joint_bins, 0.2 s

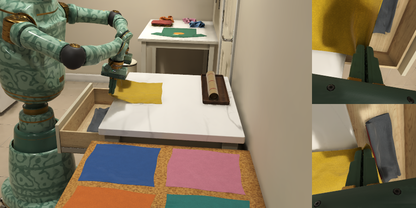R joints 86 30 -90 102 122 -109 16, 432 -109 883, -17 0 -99, -99 -1 17, 1. L joints 89 37 -95 110 120 -103 17, 412 139 882, -16 0 -99, -99 -2 16, 2. Torso joints 297. Base. Camera 791 -1621 1461, -9 92 -38, 99 11 2

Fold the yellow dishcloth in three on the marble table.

128 129 128 129 128 128 129 0 128 129 128 129 127 128 129 10 128 128 128 128
